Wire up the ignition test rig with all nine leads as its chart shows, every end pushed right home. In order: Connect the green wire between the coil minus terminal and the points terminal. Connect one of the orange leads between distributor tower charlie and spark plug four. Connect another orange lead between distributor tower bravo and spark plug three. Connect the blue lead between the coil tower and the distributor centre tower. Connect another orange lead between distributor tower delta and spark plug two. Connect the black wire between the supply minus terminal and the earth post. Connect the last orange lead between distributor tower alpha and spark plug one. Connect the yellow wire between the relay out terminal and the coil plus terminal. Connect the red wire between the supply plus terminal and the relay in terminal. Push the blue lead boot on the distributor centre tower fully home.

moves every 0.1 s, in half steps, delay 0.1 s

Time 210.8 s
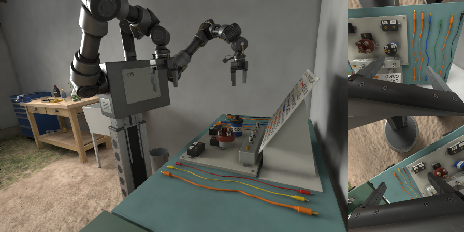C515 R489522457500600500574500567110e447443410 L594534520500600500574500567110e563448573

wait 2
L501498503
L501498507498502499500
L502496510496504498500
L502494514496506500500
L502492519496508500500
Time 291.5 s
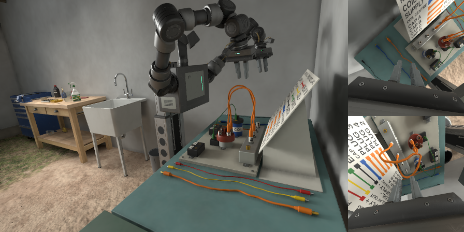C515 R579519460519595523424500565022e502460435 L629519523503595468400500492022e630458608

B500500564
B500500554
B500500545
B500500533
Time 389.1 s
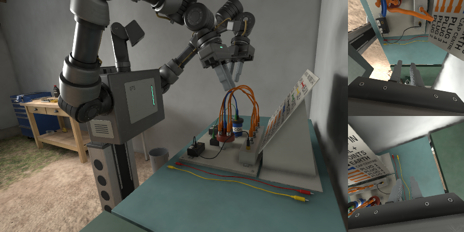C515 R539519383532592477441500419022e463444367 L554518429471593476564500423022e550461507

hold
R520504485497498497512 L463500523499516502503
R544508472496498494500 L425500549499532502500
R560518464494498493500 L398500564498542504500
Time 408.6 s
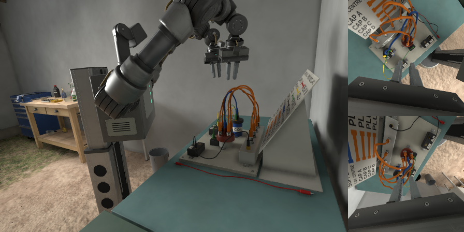C515 R562519456499595530400500498018e519459388 L557519500502595469400500494018e507453568

hold
hold
B500500493
B500500480
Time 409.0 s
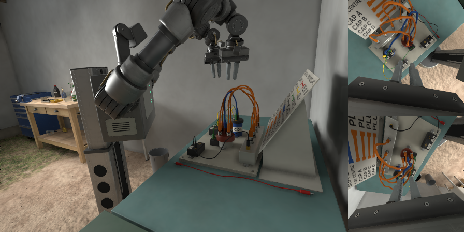C515 R562519456499595530400500498018e519459388 L557519500502595469400500494018e507453568

R499500497 B500500464
B500500451
R499500493 L499500493 B500500440
B500500433
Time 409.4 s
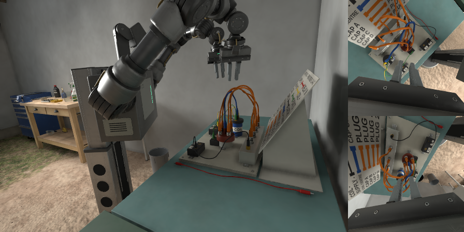C515 R560519444502596530400500507018e511459380 L559519489499595469400500503018e516453560

R499500497 L499500497 B500500427
B500500426
B500500427
B500500431
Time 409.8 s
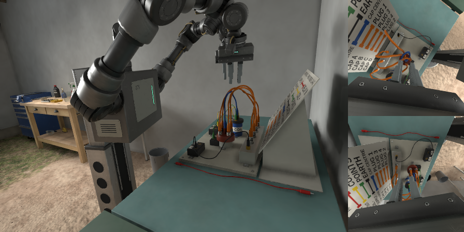C515 R553519418508595529404500528018e491459365 L561519461492595470403500524018e534453541

B500500440
B500500451
R502498505 B500500462
L500500504 B500500476
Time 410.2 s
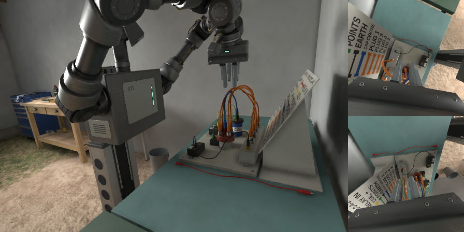C515 R542519396513595527411500545018e472459356 L558519437487595472409500541018e546453521

L502500505
R500500504
hold
R501500503
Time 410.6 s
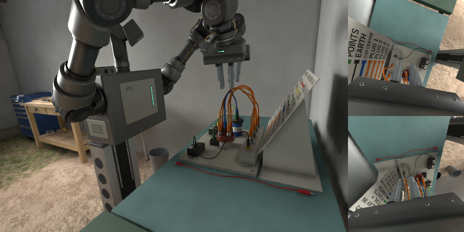C515 R539519392514595526413500549018e467459355 L557519433486595472411500545018e548453516

hold
hold
hold
hold
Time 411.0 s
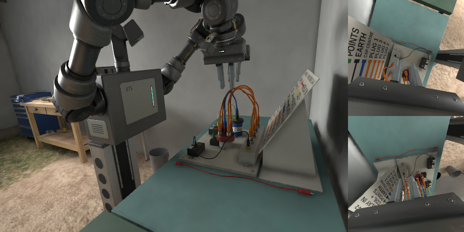C515 R539519392514595526413500549018e467459355 L557519433486595472411500545018e548453516

R498500499497498501540 L495500502500498500510
R489500491489484504540 L472500503506492496500
R478500481481470507540 L445500506514486493500
R473502472476460509540 L420500507519482493500
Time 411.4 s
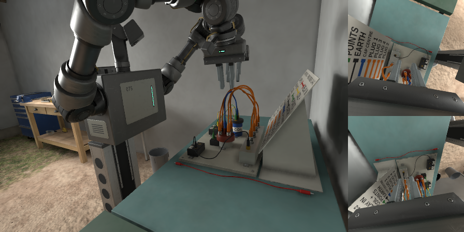C515 R539519391512596524411500545021e467457357 L555519433487595473410500543028e548452516

R471504467473454507540 L404500507519480493500
R479508464471452506540 L396500506520476494500
R489512462470452504529 L392502506520476494500e450464455
R499520458469452501500 L390504505522474495500
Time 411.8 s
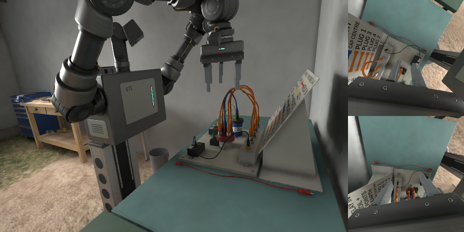C515 R533520385502600508401501515079e467451368 L537519434495599485404500529028e541446511

R506528457470452499500 L395508505524474496500
R521538459470452497500 L404518503523474497500
R535548461469450495500 L413530502522472499500
R550558463471452491500e522514510 L429542501522470501500
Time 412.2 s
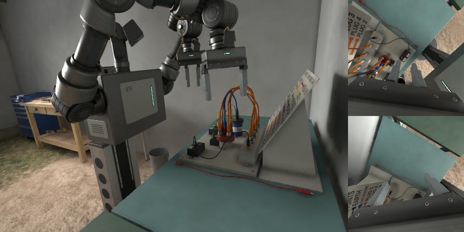C515 R535525377503599487402501480093e469449375 L515521435501600501401501511028e531441499

R561564466475452488500e529526494 L443556500523470502500
R573574470475452487500e540544479 L456570495523470504500
R583580472477452483500e548562467 L468582492523468504500
R591586478478452481500e550572463 L482594492520468505500
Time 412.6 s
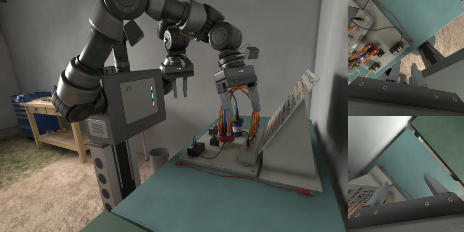C515 R547538370517595472415500448093e475455374 L503532435498599516401500490028e530444483

R593588483480454480500e551580461 L493600492520468505500
R594592492482454481500e548582467 L499606493519468506500
R590594495485456480500e544594461 L502610490519468506500
R584596499488460479500e538606451 L505616489516470507500
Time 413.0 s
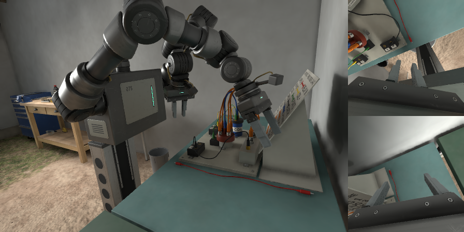C515 R565556366538587468437500423093e486470368 L500552433490595529406500467028e536458466

R574596501491464481500e530610450 L505618489515472507500
R561594506494470484500e523604460 L502614495511476505500
R548588506495476487500 L497604501507482503500
R533576509496484489500 L492588507503488503500
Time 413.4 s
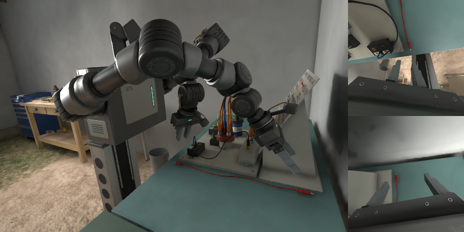C515 R581576366555579475459500409093e493492360 L501576431478590537414500449028e544479454

R523564508499490493500e512562492 L487568514501494503500
R516550507e509560491 L484546517
R512538503 L482530516500498500500
R508522501 L486518511
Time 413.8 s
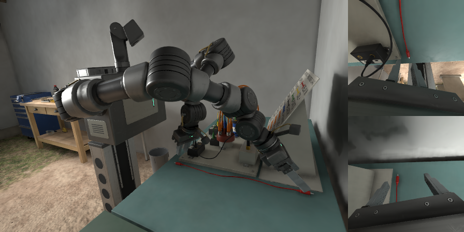C515 R586589368561576478467500406093e496505358 L499591434474589538417500444028e548492450

R505514502 L492510507
L498504505
L498502504
hold
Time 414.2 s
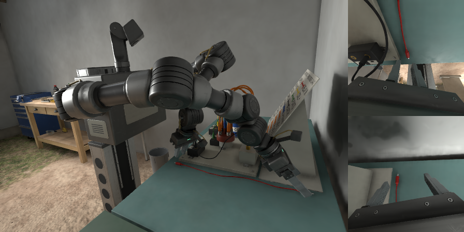C515 R587593368561576478467500406093e497509359 L497594435474589537418500443028e549494449

hold
R500500500
hold
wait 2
R512516499498500495500 L496516505517500510500e492522483
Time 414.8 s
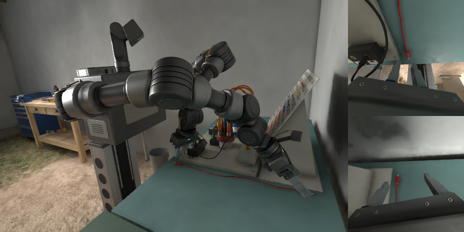C515 R587593368561576478467500406093e497509359 L497594436474589537418500443028e549494449

R522532495496500489500 L493532510532500521500
R526544492496502489500 L491540509535500525500
R523542493497502492500 L494538508530500520500
R513538500498500495500e502548501 L495534506518500513500
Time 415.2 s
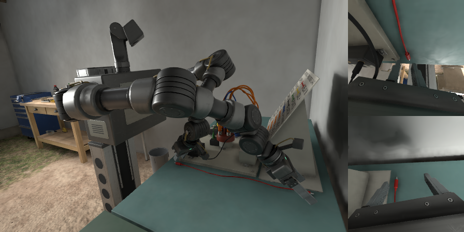C515 R592600367565572476466500406093e498515360 L495600437463576554418500443028e547503445

R504530500e498540495 L496530505508500506500e492542488
R501520498 L497522501e502532496
R500514500501500498476 L500516500e504524500
R497508501 Le504512502
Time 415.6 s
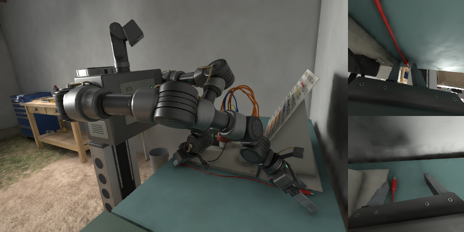C515 R593605367566571476466500406093e498523360 L495606438460570558418500443028e545512441

R494502504500500500460
R494500504500500500460
R495500502500500500460
R493502501500500500462
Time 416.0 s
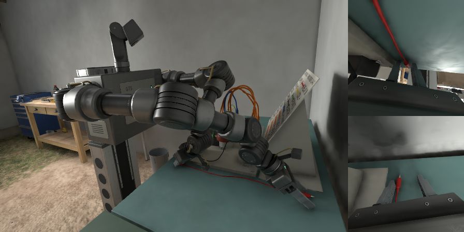C515 R592606367567571476466500406052e498523360 L495606438460571558418500443028e546513442

R494502504
hold
R498502504500500500479 L502502501500500500472
hold
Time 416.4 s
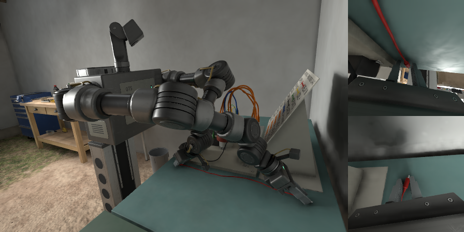C515 R591606367567570476466500406015e498523359 L495606438460570558418500443028e546513442

hold
hold
hold
hold
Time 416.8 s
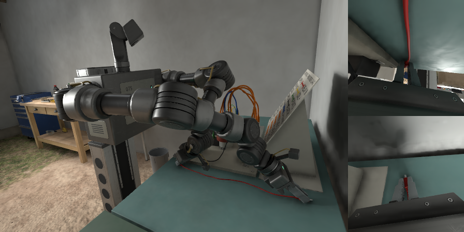C515 R591606368567570476466500406010e498523359 L495606438460570559418500443010e546513442

hold
hold
R500504500499500502510
R500504500499500502507
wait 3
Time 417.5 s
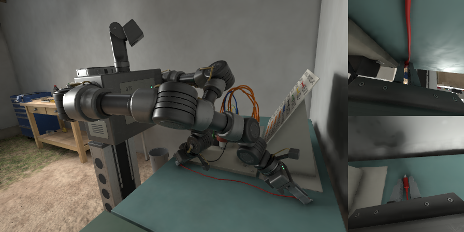C515 R591606367567570475466500406017e498523359 L495606438460570559418500443010e546513442

hold
R501502503
R498500504
hold
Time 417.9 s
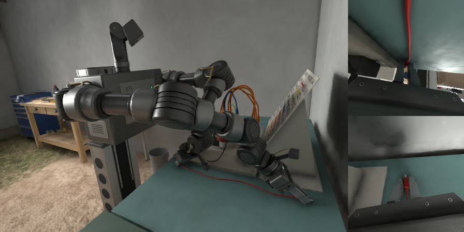C515 R591606367567570475466500406017e498523359 L495606438460570559418500443010e546513442

R497500503
R497502503
R497502501
hold
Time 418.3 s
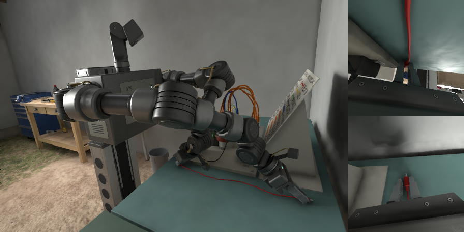C515 R590606368567570476466500406017e498522359 L495606438460570559418500443010e546513442

R498502499502500501483
hold
hold
R499502502
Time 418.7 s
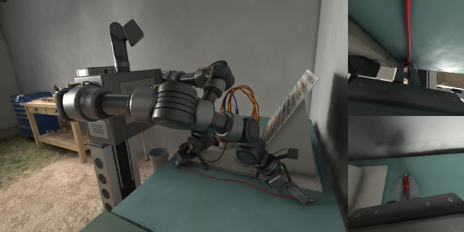C515 R590606367567570476466500406011e498522359 L495606438460570559418500443010e546513442

hold
hold
hold
hold
R487464499504506511500 L503466497494502495500
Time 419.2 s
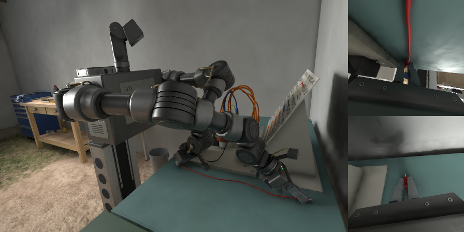C515 R590606368567571476466500406010e498522359 L495606438460570559418500443010e546513442

R469426497509512519500 L507430494488502492500
R453394492514520528500 L510406492482504487500
R440394492517524536500 L511406490480506486500
R433396493521528540500 L516408485478506486500
